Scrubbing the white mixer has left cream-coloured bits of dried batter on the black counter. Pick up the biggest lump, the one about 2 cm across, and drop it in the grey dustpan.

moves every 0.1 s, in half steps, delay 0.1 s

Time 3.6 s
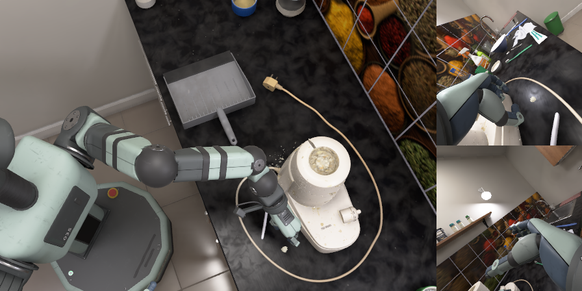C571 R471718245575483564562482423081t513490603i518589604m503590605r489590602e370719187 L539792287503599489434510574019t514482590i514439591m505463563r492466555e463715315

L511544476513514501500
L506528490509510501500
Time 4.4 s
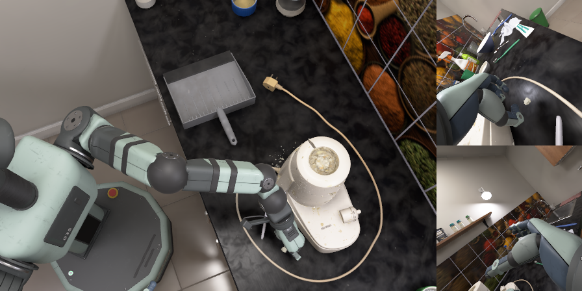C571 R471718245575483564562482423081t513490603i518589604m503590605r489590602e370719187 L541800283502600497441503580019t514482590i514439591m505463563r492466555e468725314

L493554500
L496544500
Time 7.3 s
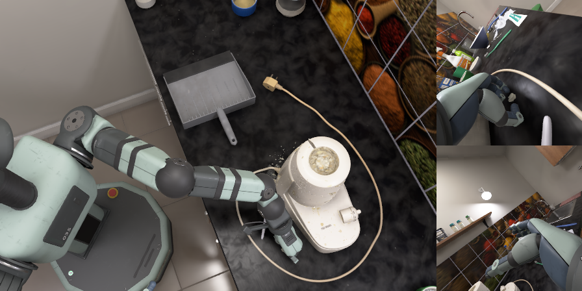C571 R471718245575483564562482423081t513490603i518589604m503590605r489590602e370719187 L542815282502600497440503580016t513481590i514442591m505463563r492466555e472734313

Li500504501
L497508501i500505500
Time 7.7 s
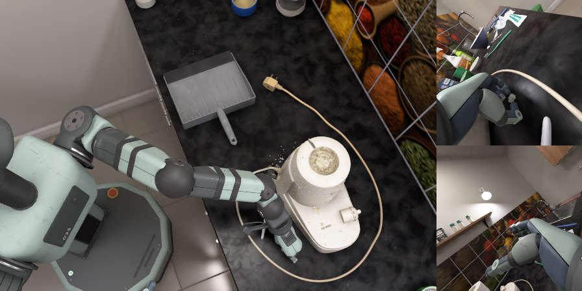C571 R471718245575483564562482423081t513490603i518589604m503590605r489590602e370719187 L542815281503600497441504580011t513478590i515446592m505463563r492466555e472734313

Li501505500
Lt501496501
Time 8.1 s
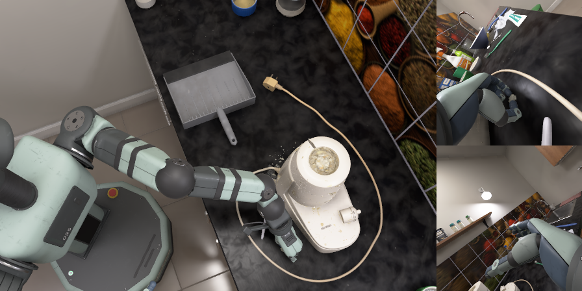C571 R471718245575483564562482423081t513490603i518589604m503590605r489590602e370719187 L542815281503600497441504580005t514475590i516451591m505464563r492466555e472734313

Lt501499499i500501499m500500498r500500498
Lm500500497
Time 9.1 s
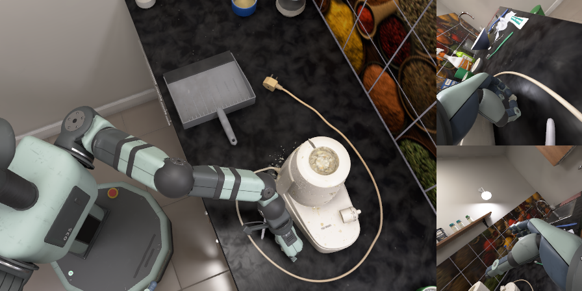C571 R471718245575483564562482423081t513490603i518589604m503590605r489590602e370719187 L542811281502600497441504580004t514474591i516452592m505463558r492465551e471732313

L498480503t500497499i500503499
hold
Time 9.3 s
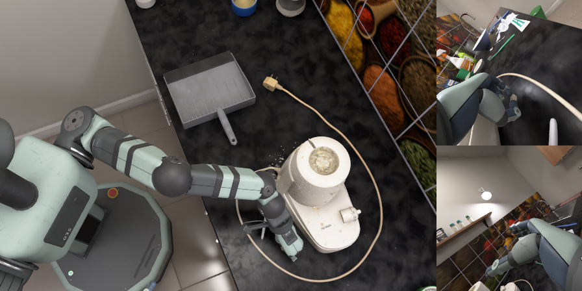C571 R471718245575483564562482423081t513490603i518589604m503590605r489590602e370719187 L542809281502600497441504580004t514475591i516452591m505463557r492465551e470730313

hold
Li500502500
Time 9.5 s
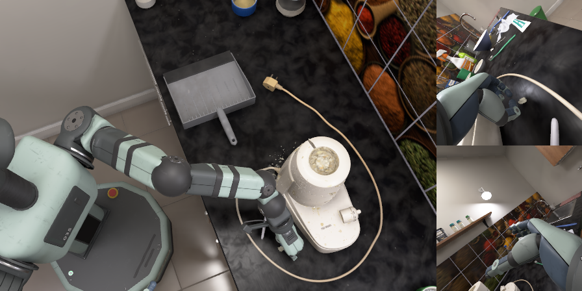C571 R471718245575483564562482423081t513490603i518589604m503590605r489590602e370719187 L542808281502600497441504580001t514472590i516454591m505463557r492465551e470729313

Lt501499500
Lt500497501i500502501m500500505r500501504
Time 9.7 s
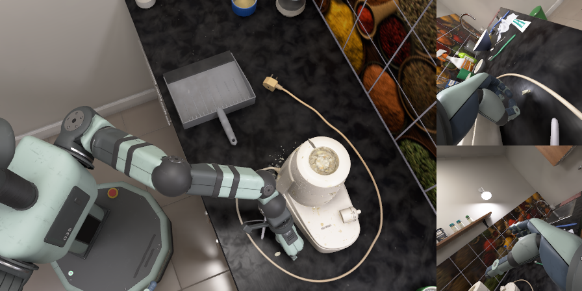C571 R471718245575483564562482423081t513490603i518589604m503590605r489590602e370719187 L542808281502600497441504580000t514472590i516455591m505463557r492465551e470729313

Lt500495501i500503501
hold
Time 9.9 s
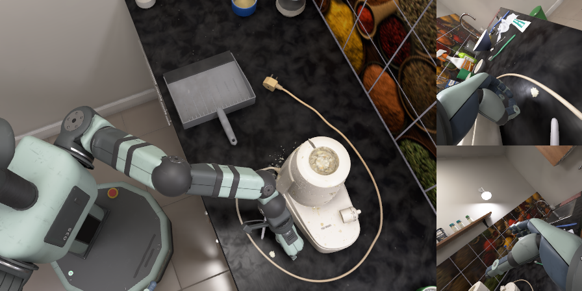C571 R471718245575483564562482423081t513490603i518589604m503590605r489590602e370719187 L542808281502600497441504580000t514470590i516456591m505464560r492466553e470729313

Lt500495500
L497498501t500501500i499496500
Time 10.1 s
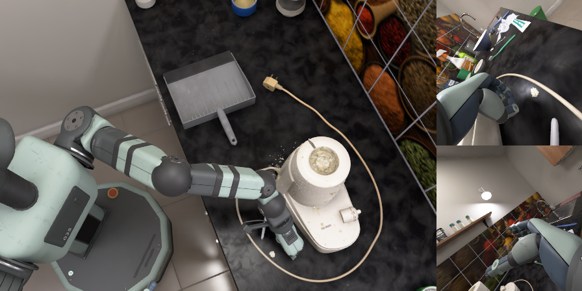C571 R471718245575483564562482423081t513490603i518589604m503590605r489590602e370719187 L542808281502600497441504580000t514468591i516457592m505464562r492466555e470729313

L489500499500494500500t500505500i499492500
L483500497500490500500t500509499i499490499
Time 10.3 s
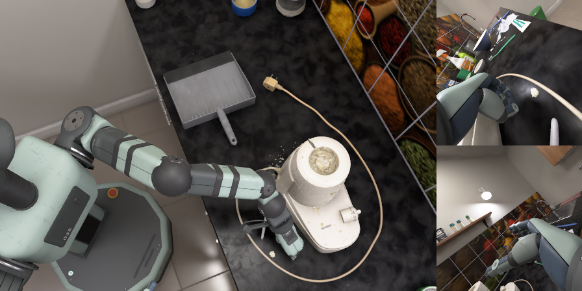C571 R471718245575483564562482423081t513490603i518589604m503590605r489590602e370719187 L542808281502600497441504580000t514467591i516456592m505464562r492466555e470729313

L478500494498488499500t500511501i499489500
L480502495498488499500t500511500i499489499
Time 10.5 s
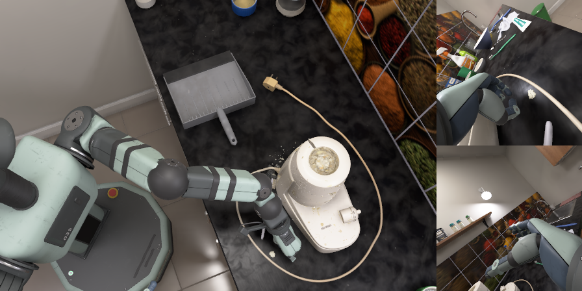C571 R471718245575483564562482423081t513490603i518589604m503590605r489590602e370719187 L540809281502600497437504577004t514473590i515448592m505463562r492466555e468728311

L481504494500488500500t500508501i499492500
L481504494500488500500e484486488
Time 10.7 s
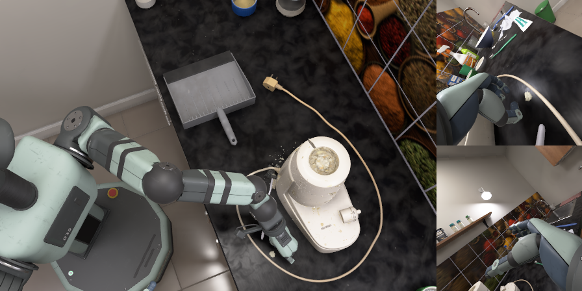C571 R471718245575483564562482423081t513490603i518589604m503590605r489590602e370719187 L538809280503600497434504575015t514480591i514442591m505463562r492466555e466727309

L480504495500488500500t500502499e486486492
L480506498500488500500e488488493
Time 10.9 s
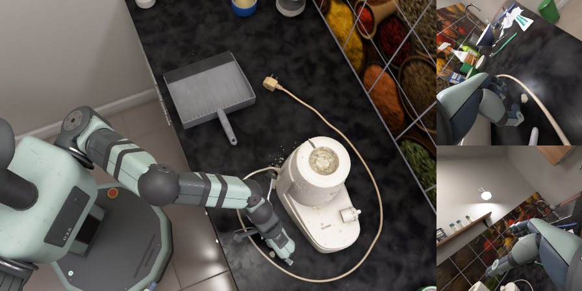C571 R471718245575483564562482423081t513490603i518589604m503590605r489590602e370719187 L536810279503600497430504572018t514482591i514439592m505463562r492466555e464725307

L483510497500488500500e491494492
L488514498500490500500e496498495
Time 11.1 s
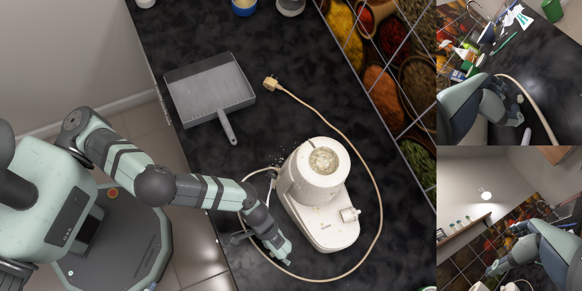C571 R471718245575483564562482423081t513490603i518589604m503590605r489590602e370719187 L534810279503600497427504569019t514483590i514439592m505463562r492466555e462724306

L493520500500494500500e504506500
L496522502e510510506
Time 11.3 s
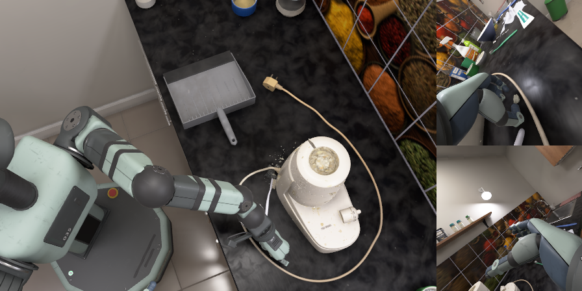C571 R471718245575483564562482423081t513490603i518589604m503590605r489590602e370719187 L533812278503600497425504566019t514483590i514439592m505463562r492466555e461723306

L498522503e514512508
L501514503e511508509
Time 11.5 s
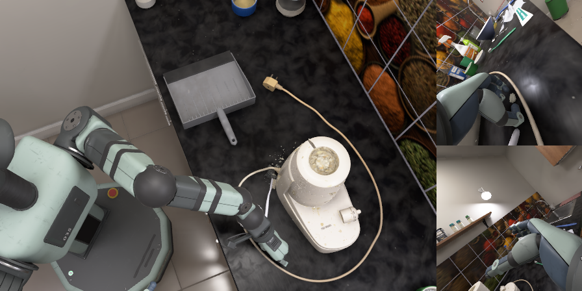C571 R471718245575483564562482423081t513490603i518589604m503590605r489590602e370719187 L533815278503600497425504566019t514483590i514439592m505463562r492466555e462723306

L499508502
hold
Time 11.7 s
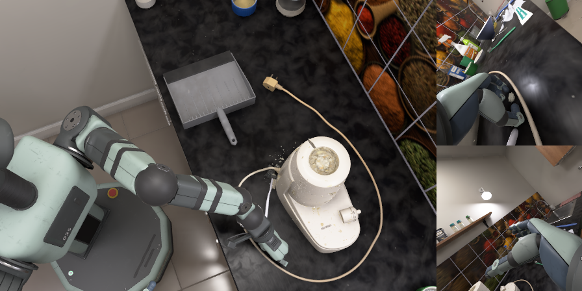C571 R471717245575483564562482423081t513490603i518589604m503590605r489590602e370719187 L533815278503600497425504566019t514483589i514439591m505463562r492466555e463724307

Lt499500501
Lt499500502i500499500
Lt500499501i500502500
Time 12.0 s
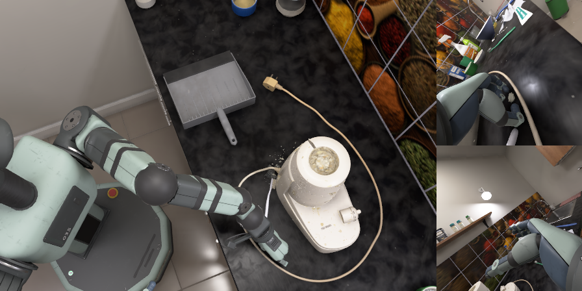C571 R471718245575483564562482423081t513490603i518589604m503590605r489590602e370719187 L533815278503600497425504566019t514483590i514439591m505463562r492466555e463724307

L499504502t500496501i500505500
L499502502e507498508
L499506502t500496501i500505501e509498512
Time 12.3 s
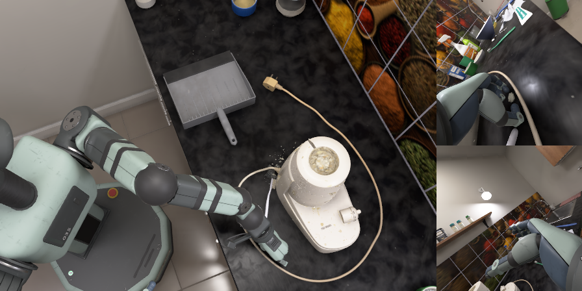C571 R471718245575483564562482423081t513490603i518589604m503590605r489590602e370719187 L533815278503600498425504566018t514482590i514441591m505463562r492466555e463724307

L499508502i501505500e510502510
Lt501497500i501505500
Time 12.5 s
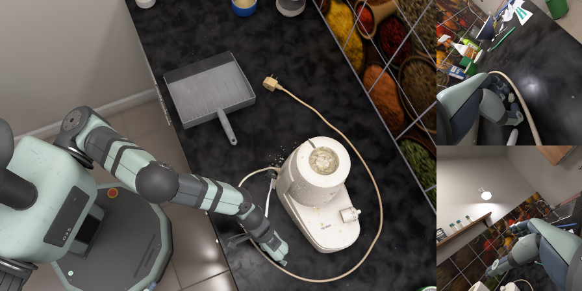C571 R471718245575483564562482423081t513490603i518589604m503590605r489590602e370719187 L533815278503600497425504566015t514481590i514443591m505463562r492466555e463723308

Lt501497500i501505500
L499510502t501496500i500505500
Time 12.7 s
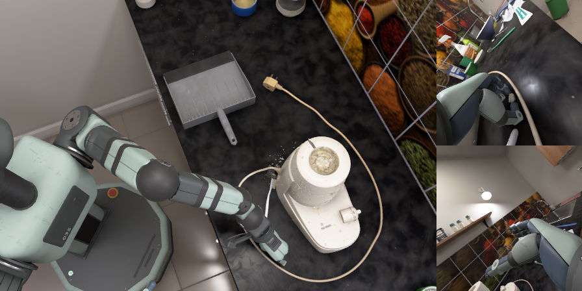C571 R471718245575483564562482423081t513490603i518589604m503590605r489590602e370719187 L533815278503600497425504566012t514479590i515447591m505463562r492466555e464723309

Lt500496501i500505501
L496508502t500496501
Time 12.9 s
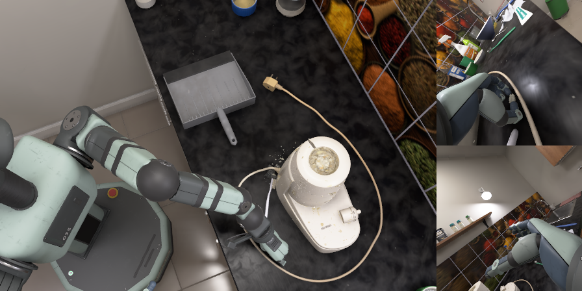C571 R471718245575483564562482423081t513490603i518589604m503590605r489590602e370719187 L533815278503600497425504566009t514478589i515449591m505463562r492466555e464723309

Lt500499500i500501499
Lm500500498r500500498
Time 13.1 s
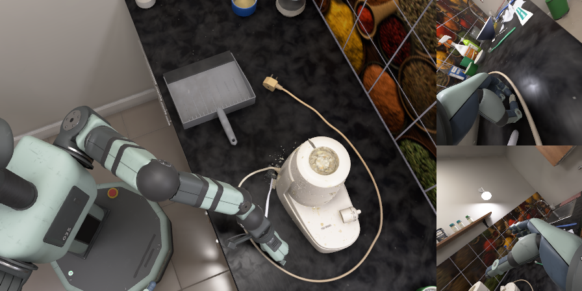C571 R471718245575483564562482423081t513490603i518589604m503590605r489590602e370719187 L533815278504600497425505566007t514477590i515450592m505463562r492466555e464723309

Lm500500497
Lr500500497
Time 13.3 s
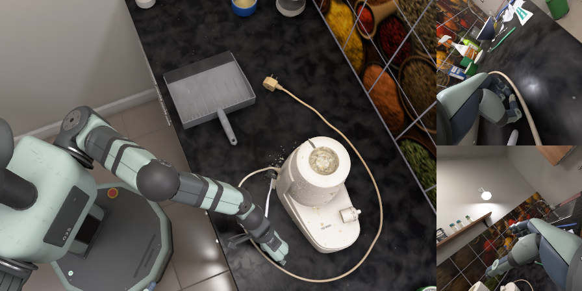C571 R471718245575483564562482423081t513490603i518589604m503590605r489590602e370719187 L533815278503600497425504566007t514476590i515450591m505463562r492466555e464723309

Lm500500497
hold
L496506502
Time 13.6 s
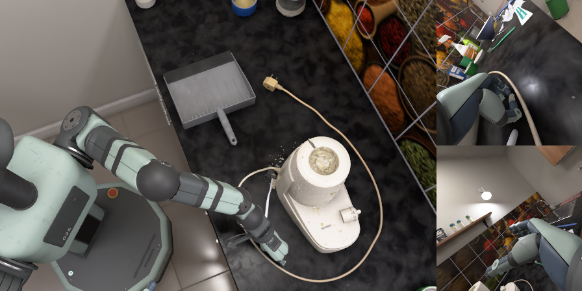C571 R471718245575483564562482423081t513490603i518589604m503590605r489590602e370719187 L533815278503600497425504566007t514476589i515449591m505463558r492466552e464723309

L496498502
L496490502e503492511
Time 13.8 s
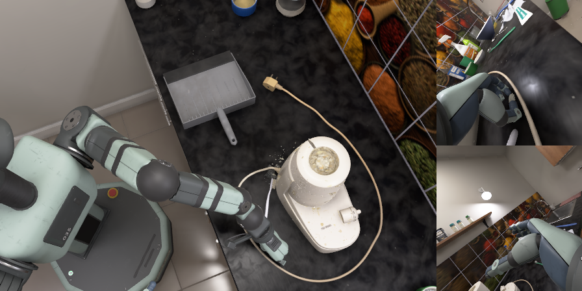C571 R471718245575483564562482423081t513490603i518589604m503590605r489590602e370719187 L533815278503600497425504566007t514476589i515449591m505463558r492466552e464723309

L498480503e503484515
L498474503t500499500i500502500r500499499e502482517
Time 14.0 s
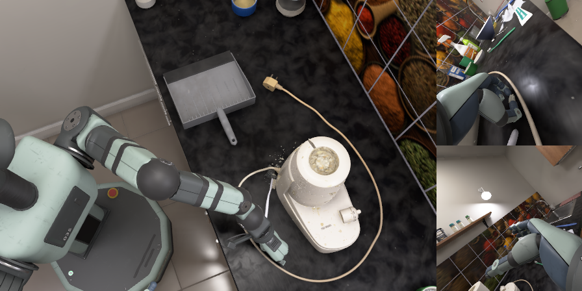C571 R471718245575483564562482423081t513490603i518589604m503590605r489590602e370719187 L533814278503600497425504566007t514476590i515450591m505463558r492466552e464722309

L498470503500500500500e501480519
L496472502i500502500e501480522
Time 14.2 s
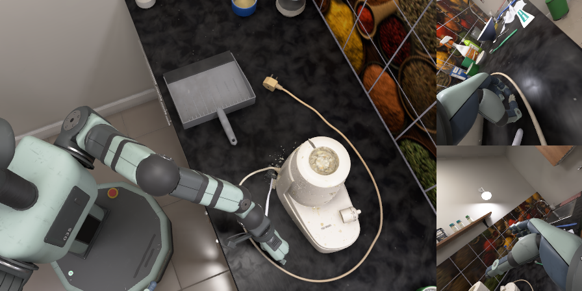C571 R471718245575483564562482423081t513490603i518589604m503590605r489590602e370719187 L533812278503600497425504566007t514476590i515450591m505463558r492466552e463719311

L499480502t500498499e503488515
L499492502t501498499i501503499
